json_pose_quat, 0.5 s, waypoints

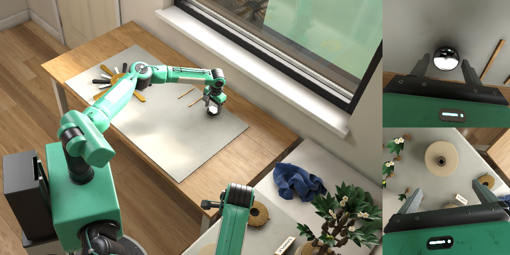R 478 -281 1110, 1 0 -100, 22 98 1, 110. L 728 500 821, 0 0 -100, -46 89 0, 70. Base. Camera 101 -810 2317, 24 61 -75, 95 -30 6
{"right": {"position": [0.478, -0.281, 1.110], "rotation": [0.004, 0.112, 0.994, 0.003], "gripper": 0.110}, "left": {"position": [0.728, 0.500, 0.821], "rotation": [0.002, -0.237, 0.972, 0.001], "gripper": 0.070}, "base": [0.000, 0.000, 0.000]}

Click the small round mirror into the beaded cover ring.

{"right": {"position": [0.478, -0.281, 1.111]}, "left": {"position": [0.727, 0.500, 0.811], "rotation": [0.003, -0.237, 0.972, 0.000]}}
